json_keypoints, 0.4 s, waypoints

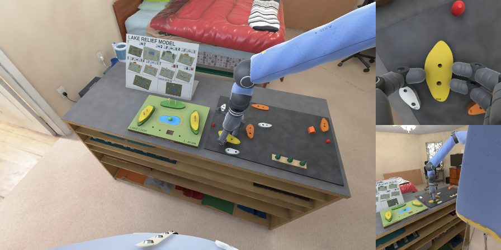R 643 -79 16, 0 1 -100, 88 -48 0, 39, tips 0 -32 159, 15 30 160, -15 29 160. Base. Camera 132 11 717, 61 13 -78, 20 -98 0
{"arm": {"points": [643.3, -80.0, 136.4, 617.4, -65.2, 16.5, 668.8, -93.5, 16.3], "thumb": [0.0, -31.5, 158.9], "index": [15.2, 29.8, 159.8], "middle": [-15.2, 29.5, 159.6]}, "base": [0.0, 0.0, 0.000]}

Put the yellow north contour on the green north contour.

{"arm": {"points": [644.5, -78.2, 160.3, 625.8, -65.3, 40.4, 662.4, -89.5, 40.2], "thumb": [0.0, -26.7, 157.0], "index": [15.2, 25.8, 158.8], "middle": [-15.2, 26.9, 159.3]}, "base": [0.0, 0.5, 0.000]}
